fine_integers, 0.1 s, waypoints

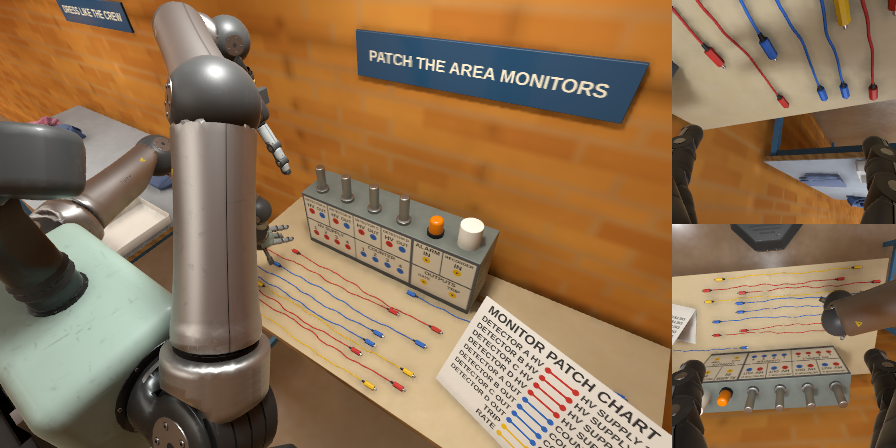R 477 96 655, 0 0 -100, 0 100 0, 126, tips 0 -76 145, 23 101 130, 0 74 147, -23 101 130. L 577 346 163, 32 48 -82, -87 49 -5, 126, tips 0 76 145, 23 -102 129, 0 -74 147, -23 -102 129. Base. Camera 53 -466 1071, 56 48 -68, 59 -80 -9
47699,9647,65473,1,-31395,36,12610,0,-7553,14500,2303,10132,13039,0,7365,14673,-2303,10133,13038,57695,34600,16313,-13121,22039,3504,12610,0,7555,14499,2303,-10247,12935,0,-7407,14654,-2303,-10248,12934,0,0,0

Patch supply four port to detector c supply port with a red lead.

47985,8933,64187,-1,-31406,17,12610,0,-7303,14500,2303,10250,12939,0,7115,14673,-2303,10250,12939,57825,34647,16097,-13124,22078,3548,12610,0,7305,14499,2303,-10243,12978,0,-7107,14654,-2303,-10243,12977,-2,52,11
